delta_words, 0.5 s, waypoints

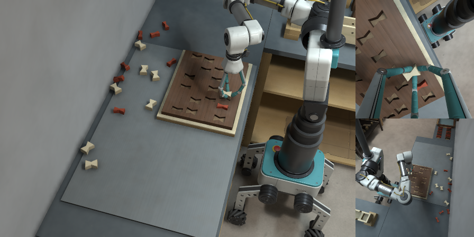R 243 1388 1265, 2 100 -3, 24 -4 -97, 17, tips 0 -14 199, 12 7 199, -14 8 199. Base. Camera 2259, 2 78 63, 100 -2 0

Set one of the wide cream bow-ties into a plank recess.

R down 7 tipaway 0 close 14t500503499i496498499m504498499 B500500500
